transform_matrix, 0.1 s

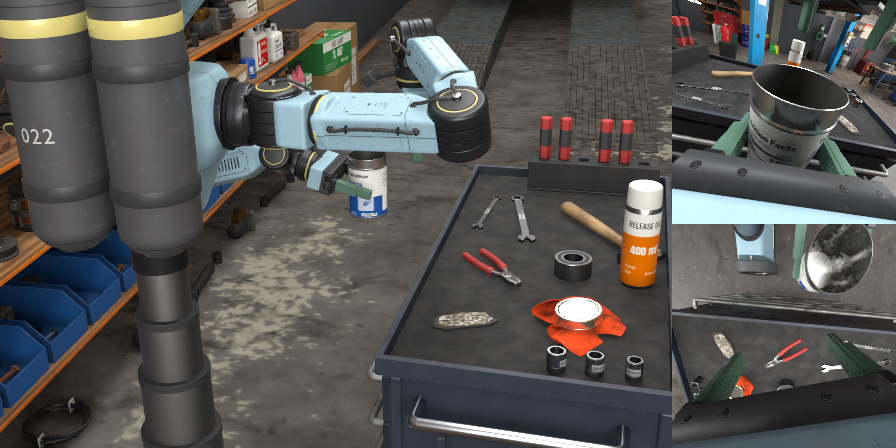R 235 -442 1163, 0 0 -100, 97 26 -1, 110. L 297 -341 1053, -6 -96 -26, -100 6 0, 77. Camera -1416 -724 1709, 89 24 -39, 24 -97 -4
right matrix: -0.257 0.966 -0.005 0.235 0.966 0.257 -0.005 -0.442 -0.003 -0.006 -1.000 1.163; gripper: 0.110
left matrix: -0.014 -0.998 -0.060 0.297 -0.256 0.062 -0.965 -0.341 0.967 0.001 -0.256 1.053; gripper: 0.077

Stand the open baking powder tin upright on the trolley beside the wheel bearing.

right matrix: -0.258 0.966 -0.004 0.263 0.966 0.258 0.001 -0.396 0.002 -0.003 -1.000 1.171
left matrix: -0.013 -0.998 -0.062 0.297 -0.253 0.063 -0.965 -0.341 0.967 0.003 -0.254 1.054; gripper: 0.067
